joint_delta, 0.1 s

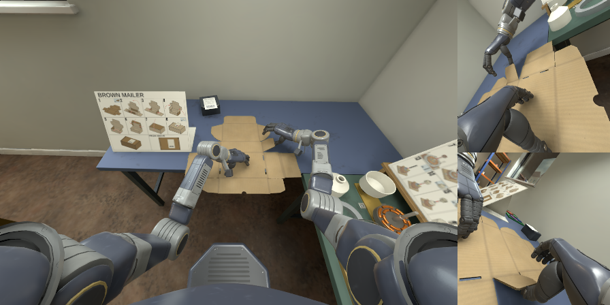R joints 21 42 -1 43 71 -70 -89, 656 -213 839, 34 41 -85, 54 65 53, 57, tips 14 10 124, 21 82 125, 4 83 125, -12 83 122, -27 85 109. L joints -20 24 -1 78 26 -72 -42, 496 -41 794, 3 -2 -100, -48 88 -3, 96, tips 15 14 122, 21 -106 124, 4 -106 125, -12 -107 122, -28 -103 103. Torso joints 579. Base. Head 0 53. Camera 106 -1 1433, 61 0 -80, 0 -100 0

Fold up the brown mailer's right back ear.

R464501459566430515614502t501500500i500502500m500502500r500502500l500502500 L500500500487499504498494t501495502i500500500m500500501r500501500l500498500 B500500500
